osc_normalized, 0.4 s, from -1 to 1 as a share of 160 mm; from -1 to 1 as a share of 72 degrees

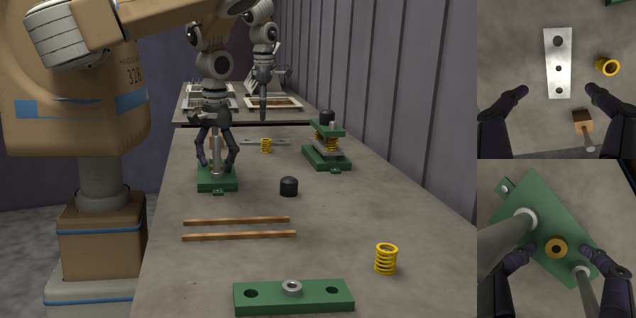R 274 1 38, 0 0 -100, -69 72 0, 58, tips 0 -36 146, 0 39 147. L 440 315 96, 0 0 -100, -19 -98 0, 79, tips 0 48 146, 0 -48 147. Base. Camera 214 -995 360, 11 95 -30, 99 -11 0

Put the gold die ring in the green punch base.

[0.000, -0.003, 0.152, 0.000, 0.000, 0.000, 0.15, 0.000, 0.000, 0.000, 0.000, -0.011, -0.001, 0.003, 0.000, -0.011, 0.000, 0.000, 0.000, -0.09, 0.000, -0.029, 0.005, 0.000, 0.035, 0.002, 0.000, 0.000, 0.000]
